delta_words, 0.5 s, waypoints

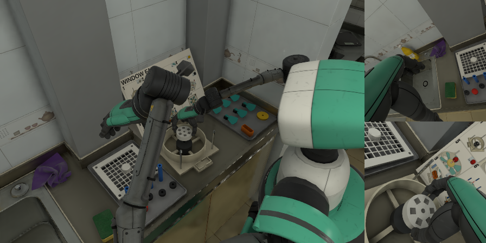R 15 835 827, -1 100 -2, -93 0 36, 62, tips 15 10 124, 24 87 125, 6 86 125, -10 42 56, -22 42 51. L -108 472 446, 0 100 0, 87 0 -49, 96, tips 15 12 123, 21 -106 124, 4 -106 125, -13 -107 122, -28 -104 102. Base. Camera 1719, 0 69 73, 100 -1 0

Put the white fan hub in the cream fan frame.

R down 30 near 1 close 15t501514499i499492500m500492499r500499501l500500500 L right 0 B500500500
